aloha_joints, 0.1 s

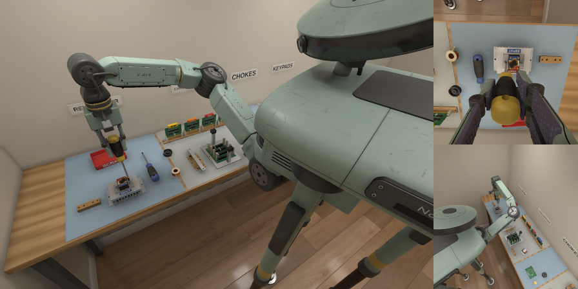R joints 15 114 -76 91 -65 103 -84, 629 290 213, 0 -1 -100, 24 97 0, 31. Torso joints 592. Base. Camera 66 419 637, 53 -56 -64, -71 -70 3
[0.256, 1.993, -1.323, 1.588, -1.139, 1.795, -1.469, 0.25, 0.592, 0.000, 0.000, 0.000]

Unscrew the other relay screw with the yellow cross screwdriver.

[0.269, 2.022, -1.348, 1.590, -1.110, 1.761, -0.996, 0.00, 0.592, 0.000, 0.000, 0.000]
